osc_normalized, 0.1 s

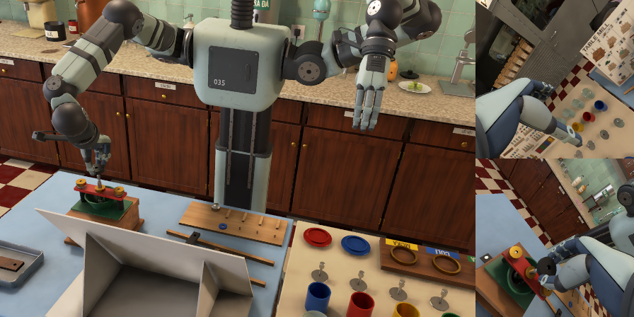R 467 -250 215, -1 0 -100, -100 -8 1, 30, tips 12 17 104, 20 60 105, 5 60 105, -8 36 47. L 438 344 445, 0 0 -100, -100 0 0, 81, tips 13 10 103, 18 -89 104, 3 -89 105, -11 -90 102. Base. Camera 1241 282 776, -84 -19 -51, -25 97 6

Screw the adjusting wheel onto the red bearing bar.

[-0.001, -0.002, -0.008, 0.000, 0.000, 0.000, 0.61, 0.000, 0.000, 0.000, 0.000, 0.000, 0.000, 0.000, 0.000, 0.000, 0.000, 0.000, 0.000, 0.000, 0.000, 0.000, 0.000, 0.000, 0.000, -1.00, 0.000, 0.000, 0.000, 0.000, 0.000, 0.000, 0.000, 0.000, 0.000, 0.000, 0.000, 0.000, 0.000, 0.000, 0.000]
